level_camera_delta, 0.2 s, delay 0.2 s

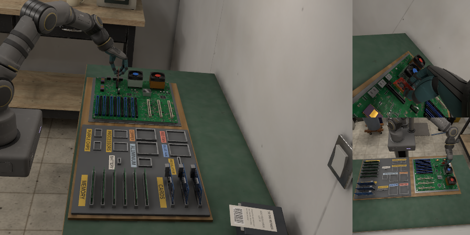R -138 718 1565, 0 100 0, 99 0 12, 3, tips 13 32 104, 20 48 105, 5 48 105. Base. Camera 798, 7 49 87, 99 -13 0

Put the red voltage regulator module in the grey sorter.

R536464430500500500497t501510497i499494497m500493497 B500500500
